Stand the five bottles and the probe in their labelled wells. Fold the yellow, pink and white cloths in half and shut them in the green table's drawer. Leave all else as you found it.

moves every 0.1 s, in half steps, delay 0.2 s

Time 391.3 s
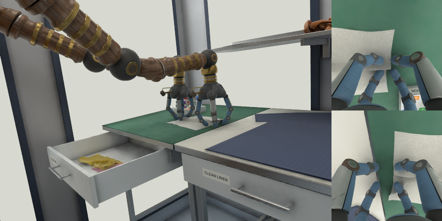C510 R548566523503600496517504598060t500460679i540500679m500540679r461500678e465493459 L511566573497600504401496516023t500523676i519500675m500481675r481500675e423482518

Lt500510506i511499507m501489507r489500507
Lt500512506i514498508m501488508r485500508
Ri506501501 Lt500503502i504499503m501496503r496500503
Lt500492496i490500495m501509495r510500495
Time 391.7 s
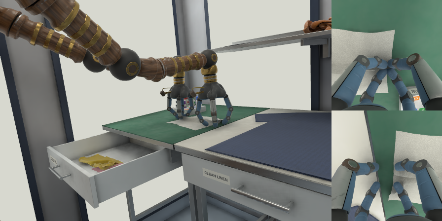C510 R548566523503600496517504598060t500460679i540500679m500540679r461500678e465493459 L511566573497600504401496516019t500521676i516501675m499483675r484500675e423482518

Lt500500501i501500502m500499502r499500502
Lt500500502i503500503r497500503
Lt500503502i503500502m500497502r497500502
Lt500492497i490500495m500509495r511500494
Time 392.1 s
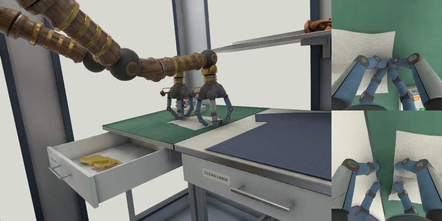C510 R548566523503600496517504598060t500460679i542500679m500540679r461500678e464493459 L511566573497600504401496516019t500522677i517500676m500483676r482500677e423482518

Ri503501501 Lt500489495i484500492m500515492r517500491
Ri503501502 Lt500491496i488500494m500512494r513500494
Lt500490494i483498490m501516490r515500491
Ri502501502 Lt500489493i482498488m501517489r517500489
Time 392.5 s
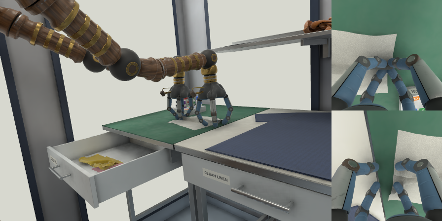C510 R548566523503600496517503598060t500460679i542500679m500540679r461500678e464493459 L511566573497600504401496516008t500515675i512502675m498488674r488500674e423482518

Lt500486492i477498485m502522486r521500486
Rm500505502 Lt500486492i477497484m502522485r523500485
Ri502501501 Lt500487492i477497484m502522485
Lt500487491m502523484r523500484
Li476497483
hold
Rm501505501
Ri501501500
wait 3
R496502499t500498500i502500500m501506501r498500500 L497496497
R496498499 L497492497
R499494499t500497500i504500500m502508501r497500500 L496488499
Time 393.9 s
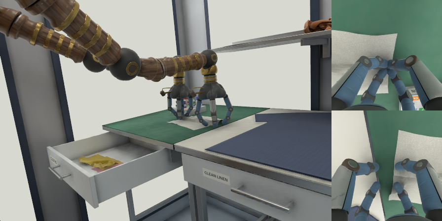C510 R547566523503600496517504598060t500460679i541500679m499540679r461500679e465493459 L511566573497600504401496516004t500513674i511504674m498490674r489500674e423482518

R499490499 L496484499
R497486497t500498500m501506501r497500500 L497482497
R496486499m499499500 L496484496
R497486497t500497500i501500500m499498499r497500500 L496484499
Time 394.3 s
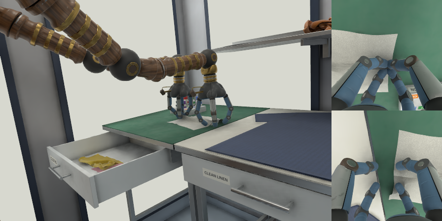C510 R548564523503600496517504598071t500457679i544500679m501548680r458500679e464493459 L511564573497600504401496516004t500513674i511504674m498490674r489500674e422483517

R499486499i501500500 L496484499
R499488499t500497500i502500500m500500499r497500500 L496484499
R499488499 L496486499
R497490497 L497488497
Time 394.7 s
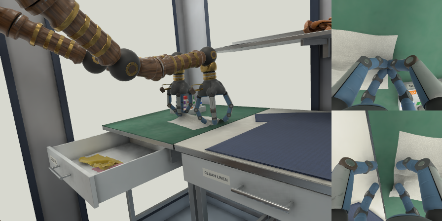C510 R547562523503600496517504598072t500454679i545500679m500546679r455500679e464493459 L511561573497600504401496516004t500513674i511504674m498490674r489500674e422484517

R497492497 L497492497
R499494499 L497494497
hold
hold
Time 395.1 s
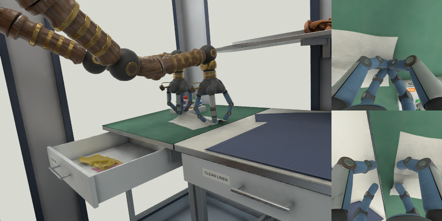C510 R547560523503600495517504598074t500453679i547500679m500547679r453500679e464493459 L511559572497600504401496516004t500513674i511504674m498490674r489500674e422484517

hold
R496496499t500499500i501500500m500501500r499500500 L496494499
Rt500497500i503500500m500503500r497500500 L496492499
R496496502 L496488499500500497500
R496494502t500498500i503500500m500503500r497500500 L494484497498500496500
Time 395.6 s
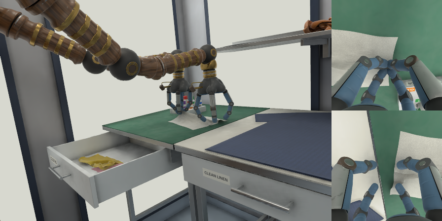C510 R547560523503600495517504598076t500452679i547500679m500548679r453500679e464493459 L511559573497600504401496516004t500513674i511504674m498490674r489500674e422484517

R494492503t500497500i503500500m500503500r497500500 L493482499497500494500
R494492503i503500500r497500500 L493480499
R494490503t500496500i504500500m500504500r496500500 L493478499498500496500
R494490503 L494478497497500494500
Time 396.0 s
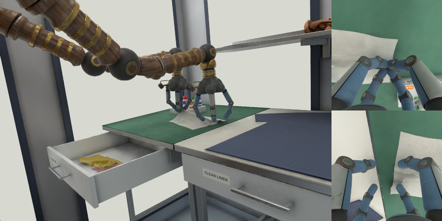C510 R547559524503600495517504598083t500449679i551500679m500551679r449500679e464492460 L510555573500600503401500516004t500513674i511504674m498490674r489500674e420487516

R493492505t500496500i505500500m500505500r495500500 L494478500
R493492505i503500500m500503500r497500500 L494478500497500497500
R494492503t500495500i505500500m500505500r495500500 L496478499497500494500
R494492503t500498500i503500500m500502500r498500500e505484513 L496480499497500494500
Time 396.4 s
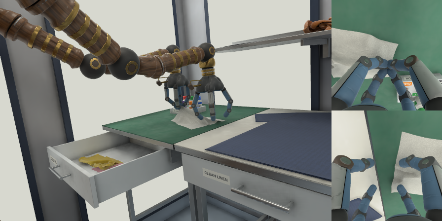C510 R546558525503600495517504598092t500444679i556500679m500556679r444500679e463492461 L510551573503600501401503516004t500513674i511504674m498490674r489500674e419489515

R494492503t500496500i504500500m500504500r496500500 L494482497
R494494503 L493484499499500499500
R497496500t500497500i503500500m500503500r497500500 L496488499498500496500
R499496499r498500500 L499492499
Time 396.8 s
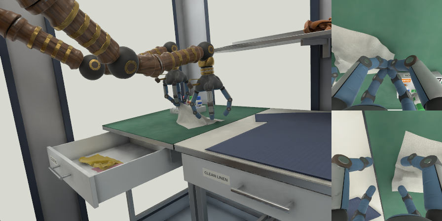C510 R545556526503600496517504598100t500440679i560500679m500560679r440500679e462491462 L509547573506600499401506516004t500513674i511504674m498490674r489500674e418490515

hold
hold
hold
Rt500499500i501500500m500502500r499500500
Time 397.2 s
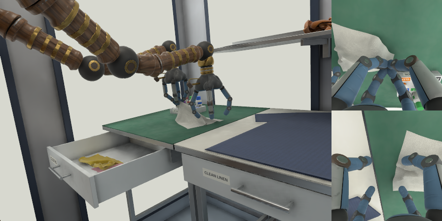C510 R545556527503600495517504598104t500438679i562500679m500562679r438500679e463491462 L509546573507600499402508516004t500513674i511504674m498490674r489500674e418491515

R496500499t500497500i503500500m500503500r497500500
R496502499500502500500
R497502500i503500500m500502500r497500500
R497502500500504500500t500496500i504500500m500504500r496500500
R496504499500504500500t500497500i503500500r497500500
R496506499500504500500t500495500i505500500m500506500r495500500
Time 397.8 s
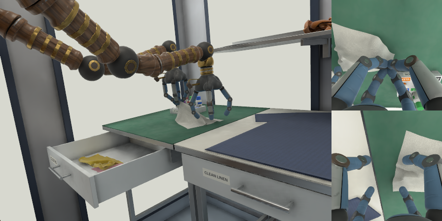C510 R545557527503600495518504598109t500435679i565500679m500564679r435500679e463490462 L509546573507600499402508516004t500513674i511504674m498490674r489500674e418491515

R496506499500504500500t500498500i503500500m500503500r497500500
R497504500501504499500t500495500i506500500m500506500r494500500
R496504502501504499500t500498500i503500500m500502500r497500500
R496506502500504500500t500494500i506500500m500506500r494500500
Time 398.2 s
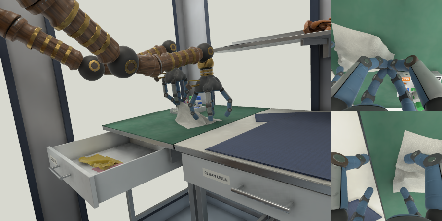C510 R545558527503600495521504598119t500431679i569500679m500569679r431500679e462491462 L509546573507600499402508516004t500513674i511504674m498490674r489500674e418491515

R496506499500504500500t500497500i502500500m500502500r498500500
R496504499t500494500i506500500m500506500r494500500
R496506499500502500500t500498500i503500500m500503500r497500500
R497508500500504500500t500496500i505500500m500505500r495500500
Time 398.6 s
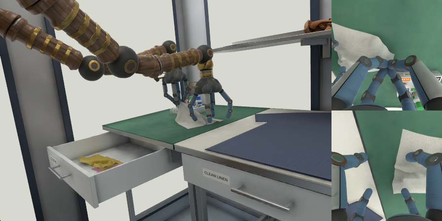C510 R544560528503600495524504597129t500425679i574500679m500574679r426500679e462491462 L509546573507600499402508516004t500513674i511504674m498490674r489500674e418491515

R499510499
R497512497
R497512497
R497510497
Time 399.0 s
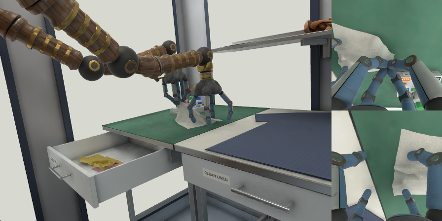C510 R544563528503600495526504596138t500421679i579500679m500579679r421500679e463490462 L509546573507600499402508516004t500513674i511504674m498490674r489500674e418491515

R499508499
R499506499
R499504499
R497504497
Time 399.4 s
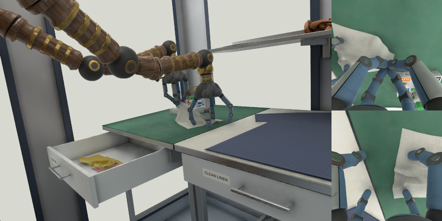C510 R544565528503600495526504596138t500421679i579500679m500579679r421500679e463490462 L509546573507600499402508516004t500513674i511504674m498490674r489500674e418491515

R497504497
hold
Rm500501500
hold
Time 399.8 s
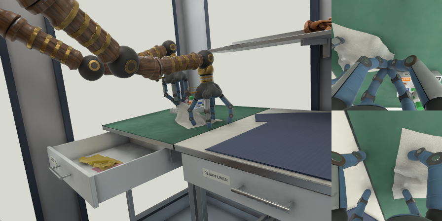C510 R544565528502600496526503596138t500421679i579500679m500579679r421500679e463490462 L509546572507600499402508516004t500513674i511504674m498490674r489500674e418491515

hold
Rt500502500i497500500m500497500r503500500
R496504499t500506500i491500500m500491500r509500500
R496504502t500501500i498501500m500498500r502500500
R496502502499500499500t500507500i488501500m500488500r510500500
Rt500513499i480502499m501480499r517500499
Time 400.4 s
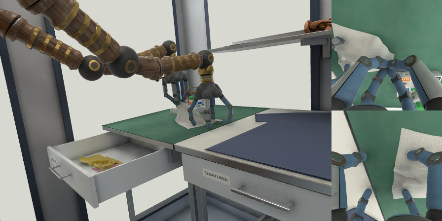C510 R544565529502600496526503597132t500425679i577498679m499576678r426500679e463490462 L509546573508600499402508516004t500513674i511504674m498490674r489500674e418491515

R496502499t500513499i480501498m501480498r518500498
R496502499t500498500i503501500m501503500r495500500
R496500499t500496501i507501501m501508501r492500501
R496500499t500495501i512501502m501513502r491500501
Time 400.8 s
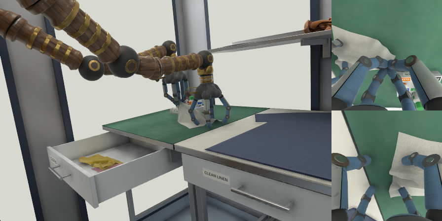C510 R543566529502600496526503596105t500435678i561499677m500560677r440500678e463490462 L509546573507600499402508516004t500513674i511504674m498490674r489500674e418491515

R494502500t500501500i507500501m500508501r499500500
R494502503i507500501m500507501 L497498500
Rt500503500i502500501m500501501r502500500
R493502502i496500500m500496500r504500500
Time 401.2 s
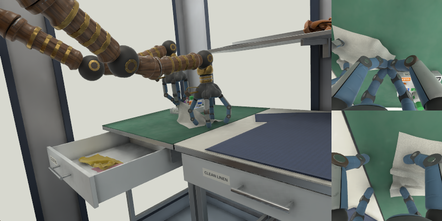C510 R543566529502600496526503596116t500432679i567500678m500567678r432500679e463490462 L509546572507600499402508516004t500513674i511504674m498490674r489500674e418491515

R493502502t500506499i489501499m500489499r510500499
R493504502t500513498i480501497m501480497r519500497
R494502500t500514498i479501497m502479497r519500497
R496500499t500499501i504501501m501504501r496500501
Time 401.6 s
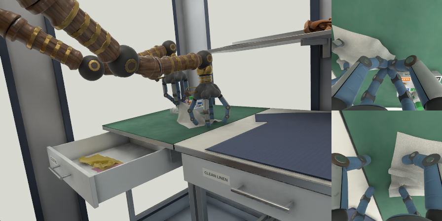C510 R543566530502600496526503597099t500439678i558499678m499558678r442500678e463490463 L509546573507600499402508516004t500513674i511504674m498490674r489500674e418491515

R497498500t500495502i512501503m501511503r491500503
R497498500i515501503m500514503r491500502
R496500502t500501500m500509502r499500500
R494502503m500507502r501500500
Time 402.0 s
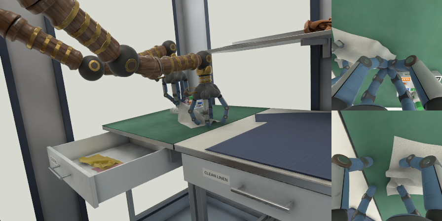C510 R543566531503600496526503596096t500440679i557500678m500556678r441500679e463489463 L509546573508600499402508516004t500513674i511504674m498490674r489500674e418491515

Rt500503500i501500501m500501501r503500500 L499498499
R493502502t500502500i497500500m500498500r503500500
Rt500507499i489501498m501489498r511500498
R496502502t500514497i479501495m501479495r520500495
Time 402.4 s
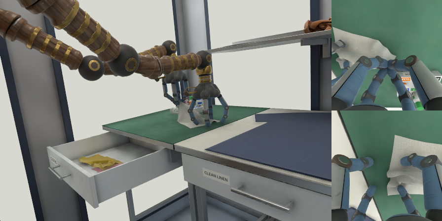C510 R542566531503600496526503596094t500443679i558499679m499556679r444500679e463489463 L509546572507600499402508516004t500513674i511504674m498490674r489500674e418491515

R496502502t500515496i478501494m501478494r521500494
Rt500514496i481500495m500481495r518500495
R494496500t500494503i509500504m500508504r492500504
Rt500491504i515500506m500516506r485500506
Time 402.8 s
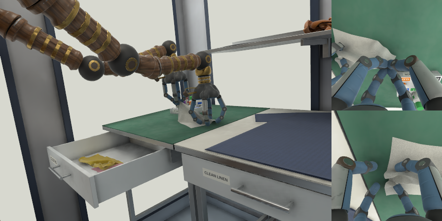C510 R542566532503600495526504596055t500460675i535500673m500534673r466500673e463489463 L509546573507600499402508516004t500513674i511504674m498490674r489500674e418491515

R496498502t500493503i512500505m500513505r487500505
Ri505500502m500506502
R496500502m501504501
Ri504501501m501505501
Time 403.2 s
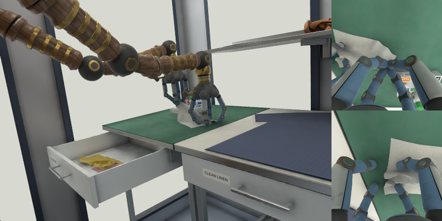C510 R541566533503600495526504596074t500452679i545499678m500545678r453500679e463488464 L509546572507600499402508516004t500513674i511504674m498490674r489500674e418491515

Ri505501502
Rm501505502
Ri505501502
Rm500504502
Ri505502501
R496500499i506502501m500505501
R496496499
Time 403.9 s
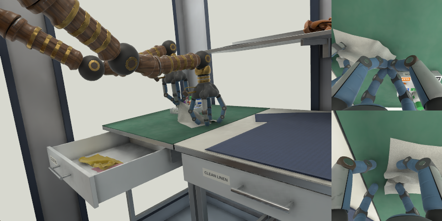C510 R541566533503600496526504596075t500452679i547500679m500547679r452500679e463488464 L509546572507600499402508516004t500513674i511504674m498490674r489500674e418491515

R496492499
R496488499i502500501m500502500
R496488499500498500500t500501501i497499500m500497500r501500500
R493490502501496501500t500502499i494499498m500494498r505500498
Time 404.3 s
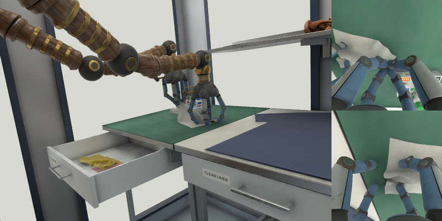C510 R541564533503600495526504596080t500452679i552501680m500551680r452500679e463488464 L509546573507600499402508516004t500513674i511504674m498490674r489500674e418491515

R492492503501496501500t500502500i496499499m500496499r501500500
R492496506503496500500t500503499i495500498m500496498r503500499
R490498507504494501500t500505499i492500498m500493498r507500498
R490500507503492503500t500500501i499500500m500500501r501500500
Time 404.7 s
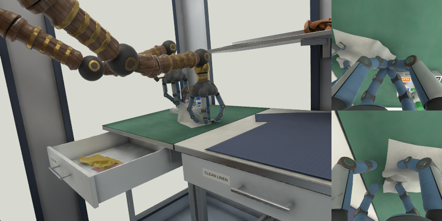C510 R540563534502600497523503597072t500454678i547500678m500546678r455500678e462488464 L509546573507600499402508516004t500513674i511504674m498490674r489500674e418491515

R490498507503492503500t500502500i497500500m500496500r504500500
R490498507503494503500t500498501i502500502m500502502r496500502
R490498505501496501500t500499500i502500501m500501501r497500501
R493498502503496500500
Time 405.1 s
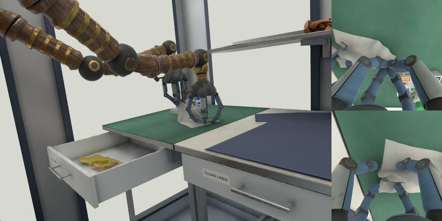C510 R538564537500600499518501598067t500456679i543500678m500543678r458500678e462488464 L509546573507600499402508516004t500513674i511504674m498490674r489500674e418491515

Ri501500500m500501500
hold
R499498499
hold
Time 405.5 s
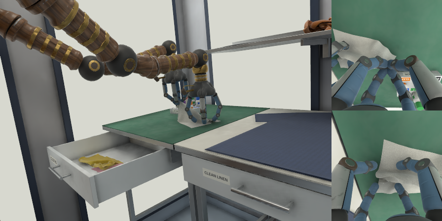C510 R537564537500600500516500599070t500455679i545500679m500545679r455500679e461489464 L509546573507600499402508516004t500513674i511504674m498490674r489500674e418491515

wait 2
R496498499t500502500i497500500m500497500r502500500
R494498500t500503499i495500498m500495498r505500498
R496498502t500510497i485500495m500484495r515500495
R496496502t500504500i496500500m500496500r503500500
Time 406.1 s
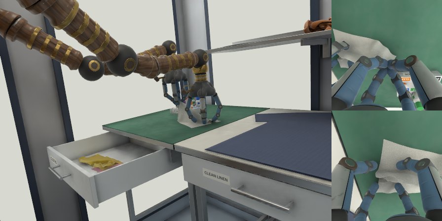C510 R537564537500600500516500599068t500456679i544500679m500543679r456500679e461489464 L509546573507600499402508516004t500513674i511504674m498490674r489500674e418491515

R496496502t500502501m500499502r500500502
R494498500t500501502i501500503m500500503r499500503
R494498500t500503501i498500501m500498501r502500501
Rt500504500i496500500m500495500r504500500
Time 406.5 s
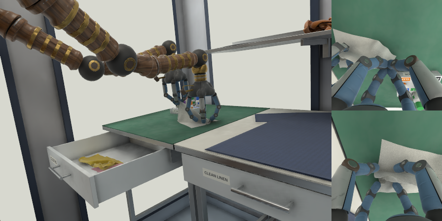C510 R537564538500600500516500599056t500461678i538500678m500537678r462500678e461488465 L509546573507600499402508516004t500513674i511504674m498490674r489500674e418491515

R497498500t500502499m500497499r503500499
R496498502t500507497i490500496m500489496r510500496
R496498502t500502500i499500500m500498500r501500500
R496498502t500502501i498500501m500497501r502500501
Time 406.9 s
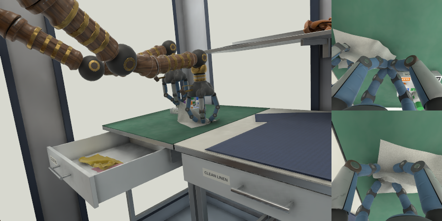C510 R536564539500600500516500599047t500465678i534500678m500532678r466500678e461488465 L509546573507600499402508516004t500513674i511504674m498490674r489500674e418491515

R494498500t500501502i500500502r500500502
R494496500t500503501i497500501m500496501r503500501
R496498502t500505500i496500500m500496500r504500500
R496498502t500505500i495500500m500495500r505500500
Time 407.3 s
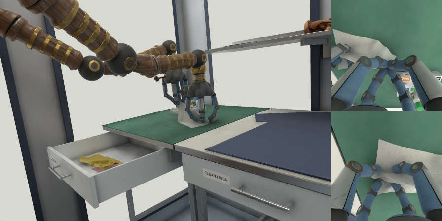C510 R536564540500600500516500599040t500469679i531500679m500528679r469500679e461488465 L509546573507600499402508516004t500513674i511504674m498490674r489500674e418491515

Rt500505500i495500500m500496500r505500500
R494496500t500505500i495500500m500495500r505500500
R496496502t500505500i495500500r505500500
R496498502t500505500i495500500m500495500r505500500
